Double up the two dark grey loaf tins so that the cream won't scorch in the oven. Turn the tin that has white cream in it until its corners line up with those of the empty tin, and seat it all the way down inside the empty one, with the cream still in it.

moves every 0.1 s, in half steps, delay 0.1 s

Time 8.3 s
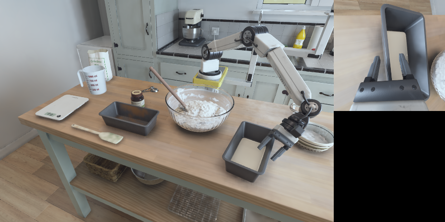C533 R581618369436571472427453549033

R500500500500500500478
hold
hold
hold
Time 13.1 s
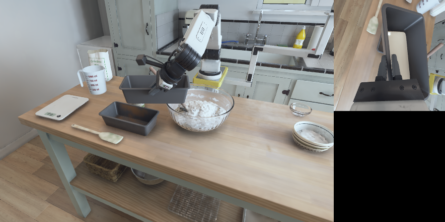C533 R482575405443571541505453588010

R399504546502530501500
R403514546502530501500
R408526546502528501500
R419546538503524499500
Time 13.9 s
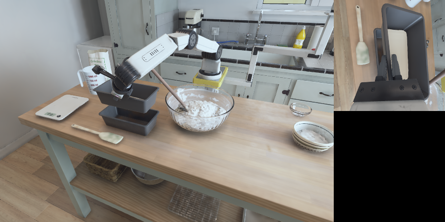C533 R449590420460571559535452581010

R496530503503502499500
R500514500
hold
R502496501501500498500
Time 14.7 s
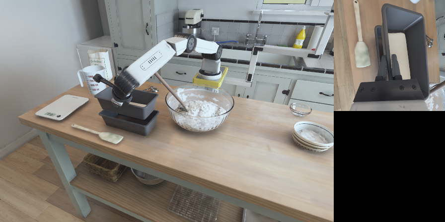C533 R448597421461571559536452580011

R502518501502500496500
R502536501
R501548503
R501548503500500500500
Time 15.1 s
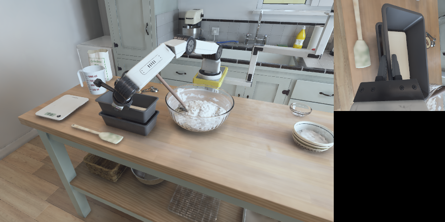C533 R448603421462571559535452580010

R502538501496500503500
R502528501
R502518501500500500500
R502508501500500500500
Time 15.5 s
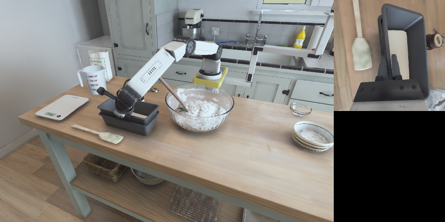C533 R448610421461572557536455582011

hold
hold
R500500500498500499528
hold
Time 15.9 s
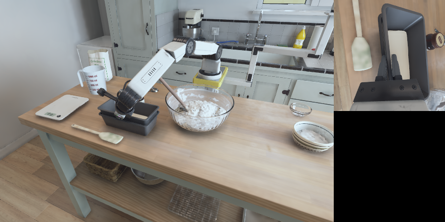C533 R448611421461572557536455582011

hold
hold
R500502500500500500507
R502494496
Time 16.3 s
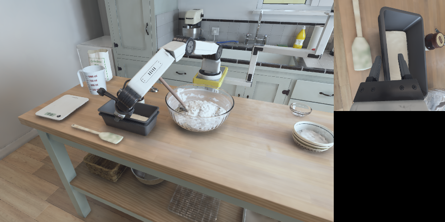C533 R448611421461573556536455582045

R503484490500500500509
R505466480
R507450472500500500513
R513430478
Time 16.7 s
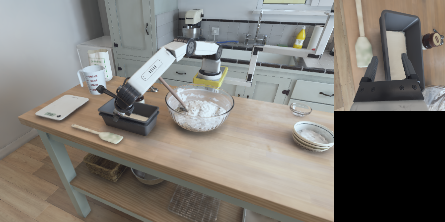C533 R449606418461573556536456582065

R518416491
R519414503
R519424512
R515444514
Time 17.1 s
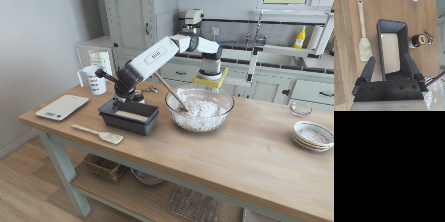C533 R452589417461573556536456582068

R510462512
R504480504
R502492501
hold
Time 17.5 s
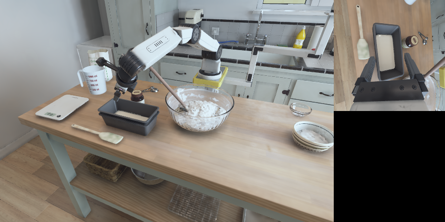C533 R454582419461573556536456582068

hold
hold
hold
hold
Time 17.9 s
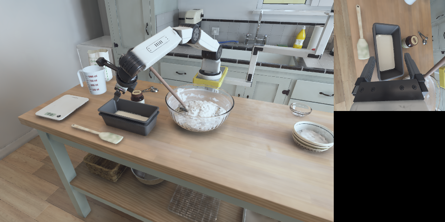C533 R454582419461573556536456582068

hold
hold
hold
hold
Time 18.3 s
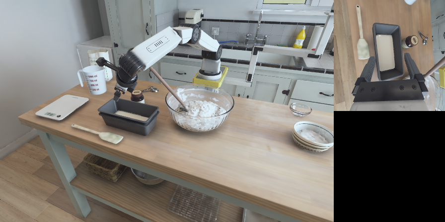C533 R454582419461573556536456582068

hold
hold
hold
hold
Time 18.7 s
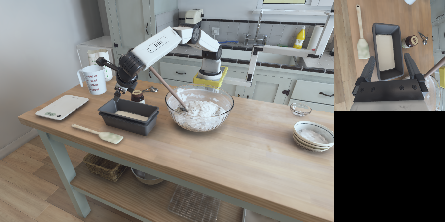C533 R454582419461573556536456582068

hold
hold
hold
hold
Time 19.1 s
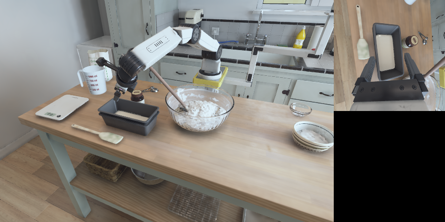C533 R454582419461573556536456582068

done
